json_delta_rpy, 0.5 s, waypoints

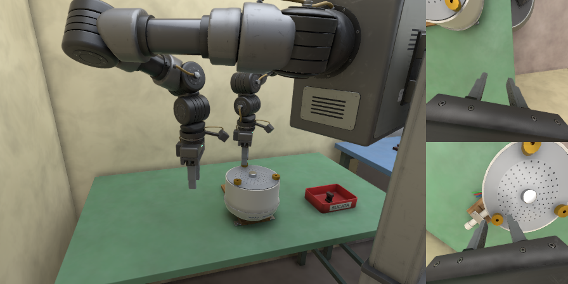R 416 23 193, 0 0 -100, -65 76 0, 42. L 341 307 234, 0 0 -100, -69 72 0, 42. Base. Camera -210 676 596, 73 -58 -35, -62 -78 0

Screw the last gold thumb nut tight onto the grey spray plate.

{"right": {"position": {"x": -32.4, "y": -93.6, "z": 32.9}, "rotation": {"roll": -0.1, "pitch": 0.3, "yaw": 7.8}}, "left": {"position": {"x": -0.1, "y": 0.2, "z": -0.1}}}
